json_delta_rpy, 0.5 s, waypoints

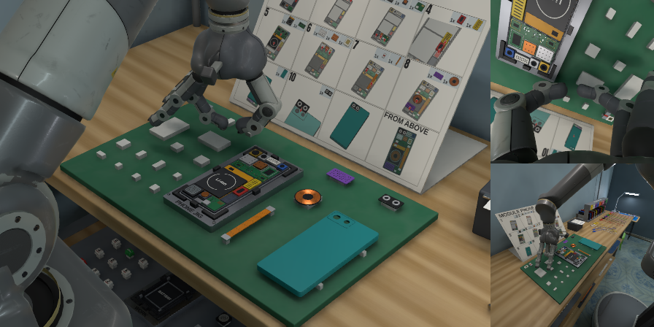R 577 312 54, -1 0 -100, -49 87 0, 14, tips 0 -20 158, 30 121 160, 0 17 160, -30 125 157. Base. Camera -72 -533 692, 52 65 -55, 77 -63 -2

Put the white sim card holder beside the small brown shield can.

{"arm": {"position": {"x": 22.1, "y": 77.2, "z": 0.2}, "rotation": {"roll": 0.2, "pitch": 0.0, "yaw": 32.6}, "thumb": {"thumb_x": 0.0, "thumb_y": -0.3, "thumb_z": 0.2}, "index": {"index_x": 0.0, "index_y": 2.2, "index_z": -2.3}, "middle": {"middle_x": 0.0, "middle_y": 0.2, "middle_z": -0.1}, "ring": {"ring_x": 0.0, "ring_y": 0.5, "ring_z": -0.4}}, "base": {"forward": -0.2, "left": 0.0, "turn_left": 0.0}}
